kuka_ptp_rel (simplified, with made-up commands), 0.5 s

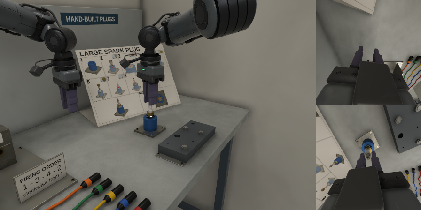R joints 12 12 -8 74 -70 -76 141, 438 -223 119, -1 0 -100, -91 -41 0, 21. L joints 33 7 -53 59 -67 -57 51, 440 40 112, 0 0 -100, -85 -52 0, 33. Torso joints 738. Base. Camera -300 -93 387, 91 -20 -36, -20 -98 1

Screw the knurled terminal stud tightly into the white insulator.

R: PTP_REL {A1 3.57, A2 5.41, A3 -9.46, A4 -1.04, A5 -3.96, A6 7.58, A7 -23.86}
L: PTP_REL {A1 -0.10, A2 0.08, A3 0.08, A4 0.22, A5 -0.22, A6 -0.10, A7 0.18}
